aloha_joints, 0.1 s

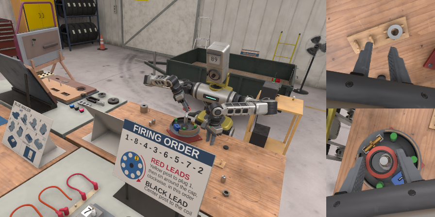R joints 105 51 -77 117 -46 84 -45, 301 -89 225, -26 48 -84, 88 47 0, 52. L joints 119 34 -110 94 -67 86 23, 461 151 150, 0 0 -100, -52 -86 0, 27. Torso joints 319. Base. Camera 1434 422 865, -75 -46 -47, -55 83 6
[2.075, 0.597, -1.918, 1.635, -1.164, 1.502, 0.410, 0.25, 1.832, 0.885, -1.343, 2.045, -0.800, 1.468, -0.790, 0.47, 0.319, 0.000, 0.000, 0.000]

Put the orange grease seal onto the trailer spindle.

[2.074, 0.597, -1.918, 1.635, -1.164, 1.502, 0.410, 0.25, 1.817, 0.873, -1.349, 2.046, -0.815, 1.457, -0.796, 0.38, 0.319, 0.000, 0.000, 0.000]
